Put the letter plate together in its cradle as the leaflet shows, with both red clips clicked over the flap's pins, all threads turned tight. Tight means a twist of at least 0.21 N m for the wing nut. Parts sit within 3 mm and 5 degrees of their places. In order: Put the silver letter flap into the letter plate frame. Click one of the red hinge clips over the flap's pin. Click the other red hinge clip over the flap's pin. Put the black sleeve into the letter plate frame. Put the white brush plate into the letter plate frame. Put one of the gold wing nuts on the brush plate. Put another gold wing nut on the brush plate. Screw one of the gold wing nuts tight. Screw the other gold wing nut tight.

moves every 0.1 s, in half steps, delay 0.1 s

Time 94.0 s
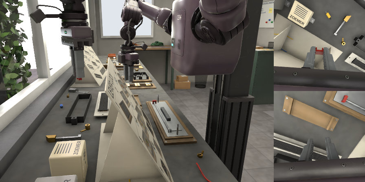C516 R490559492500600500556500417027e496466561 L460527392499600500445500583017e526449355

L500436500e514460538
L500460500e504478522
L502482499e499492510
hold
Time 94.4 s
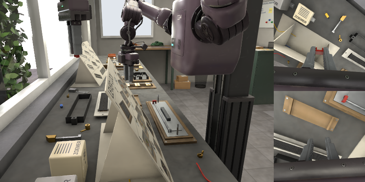C516 R490559492500600500556500417027e496466561 L460514392500600500445500583017e530440363

hold
L502500501
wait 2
B498498504
B491490516
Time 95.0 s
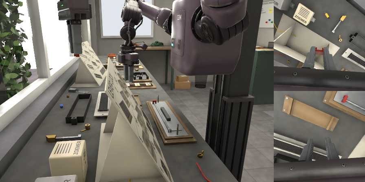C516 R490559492500600500556500417027e496466561 L460514392500600500445500583017e530440363

B482479532
B473469547
B467462559
B464457565
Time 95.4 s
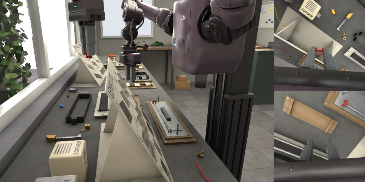C516 R493559492501600500563500423027e493466564 L472515390500600500438500578017e546440368

B464456567
B466459563
B471464556
B477472544
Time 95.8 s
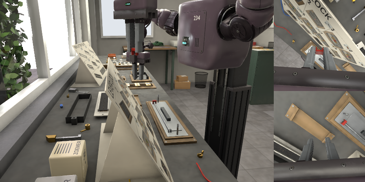C516 R502559498500600500578500437027e487466567 L502514394499600499423500564017e577440386

B485482529
B493493512
hold
hold
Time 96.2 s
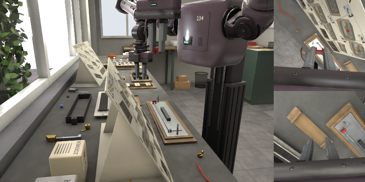C516 R504559501500600499583499445027e483466567 L514514398500600499417500556017e590440397

hold
hold
hold
hold
